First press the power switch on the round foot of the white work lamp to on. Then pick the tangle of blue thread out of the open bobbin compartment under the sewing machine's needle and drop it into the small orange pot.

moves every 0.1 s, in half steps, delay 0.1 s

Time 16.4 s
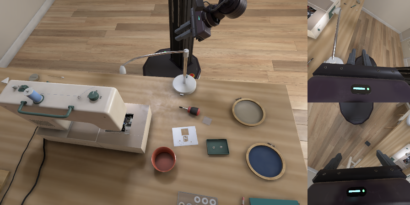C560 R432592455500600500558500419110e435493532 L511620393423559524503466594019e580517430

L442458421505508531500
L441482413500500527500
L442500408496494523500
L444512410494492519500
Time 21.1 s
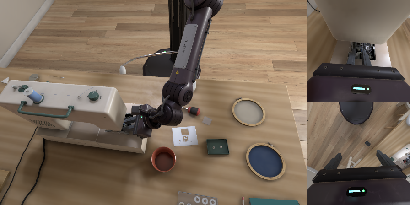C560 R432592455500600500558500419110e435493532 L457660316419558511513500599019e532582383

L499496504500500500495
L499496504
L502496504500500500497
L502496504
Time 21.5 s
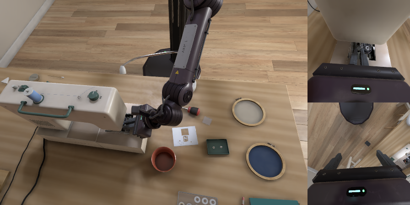C560 R432592455500600500558500419110e435493532 L457660316419558511513500599003e532582383

L500496506499500501497
hold
hold
hold
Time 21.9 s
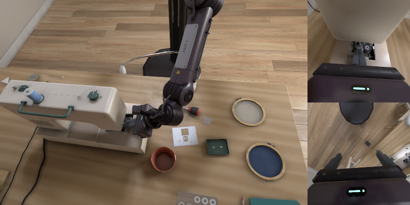C560 R432592455500600500558500419110e435493532 L458660317419557511513500599000e532582383

L499494501
L499488501500498500500
L500480503
L502476504
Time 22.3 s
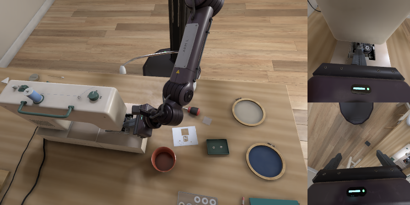C560 R432592455500600500558500419110e435493532 L458659316419558511513500599000e533581383

L507476504
L517476502
L527472500
L535470499
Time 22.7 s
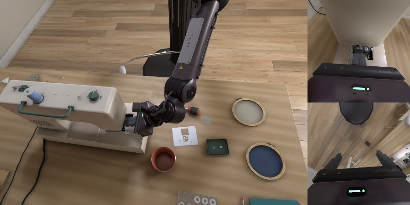C560 R432592455500600500558500419110e435493532 L460655316419558510513500599000e536577382

L535472499
L524478500
L514488502
hold
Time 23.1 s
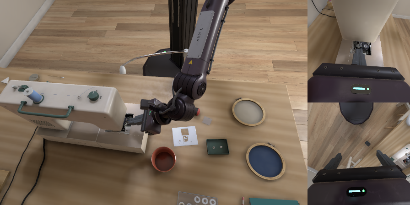C560 R432592455500600500558500419110e435493532 L466650315419557510512500599000e542573383

hold
L499496504
hold
L503496500500498500500
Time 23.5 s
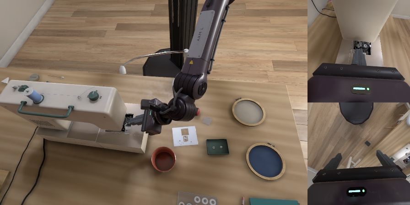C560 R432592455500600500558500419110e435493532 L466650315419557510513500599000e542573383

L507498495500492500500
L513500488501482499500
L523502475501470499500
L536506462501460499500
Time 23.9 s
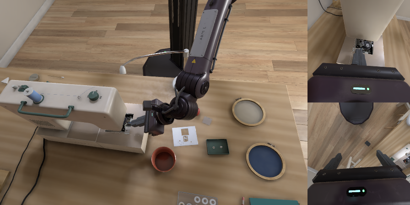C560 R432592455500600500558500419110e435493532 L468650312419558503503499600000e544572383

L547508453503452500500
L556512446503448497500e523494507
L566516441502448494500
L570516439501450493500
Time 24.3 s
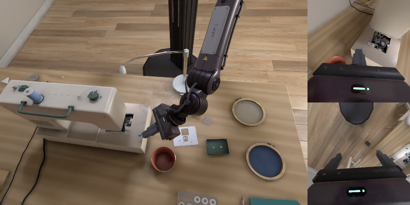C560 R432592455500600500558500419110e435493532 L479653301424560475467497594000e552571385

L577522440500452492500
L566524449500458494500
L549528463498470496500
L526530480497482497500
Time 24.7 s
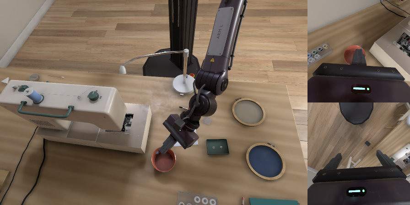C560 R432592455500600500558500419110e434493532 L495659289439563452437499578000e554572386

L511528494
L503518503500498500500
L502506504
hold
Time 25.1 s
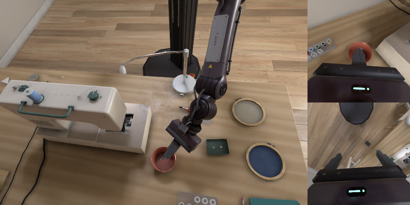C560 R432592455500600500558500419110e434493532 L497665287442563448433500574000e551576386

hold
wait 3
L499496501
hold
L499496504
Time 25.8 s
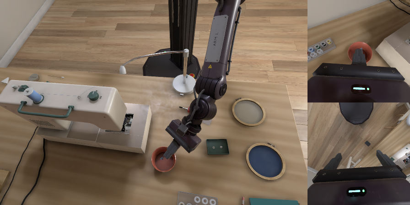C560 R432592455500600500558500419110e434493532 L497665286442563448433500575000e550576385

hold
hold
L500496503500500500530
hold
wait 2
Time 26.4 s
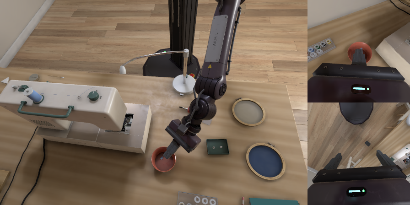C560 R432592455500600500558500419110e434493532 L497665287442563449433500575000e550576385

hold
hold
hold
hold
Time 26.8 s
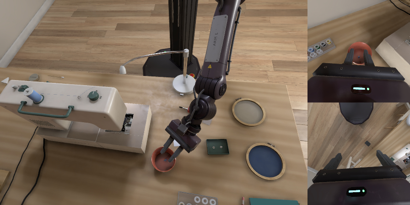C560 R432592455500600500558500419110e434493532 L497665287442563449433500575030e550576385

hold
L502488504
L505476507
L510462509
L516450515
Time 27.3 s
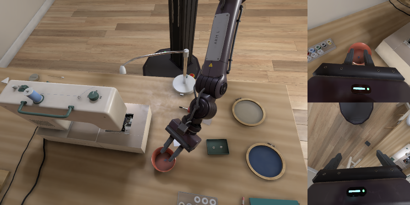C560 R432592455500600500558500419110e434493532 L497663287442563449433500574030e552575386

L527440524
L533436532
L535440533
L529450531
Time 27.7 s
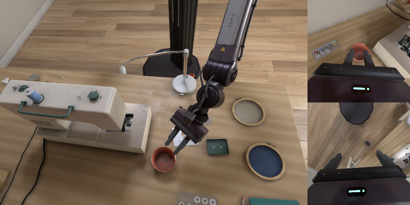C560 R432592455500600500558500419110e434493532 L502651291442563448433500574030e564567390

L521464521
L512478513
L506490508
hold
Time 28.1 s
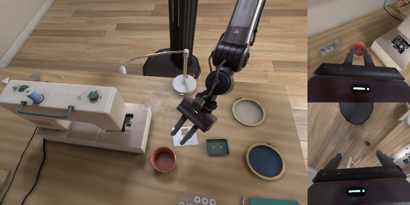C560 R432592455500600500558500419110e434493532 L507643296442563448433500574030e572563396

hold
hold
hold
hold
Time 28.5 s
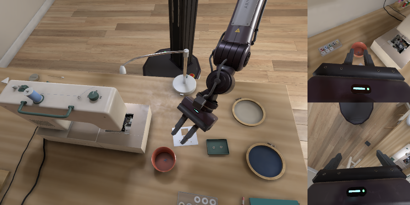C560 R432592455500600500558500419110e434493532 L507643296442563449433500575030e572563396

hold
hold
hold
hold
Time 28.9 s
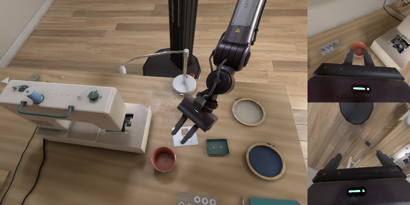C560 R432592455500600500558500419110e434493532 L507643296442563449433500575030e572563396

done
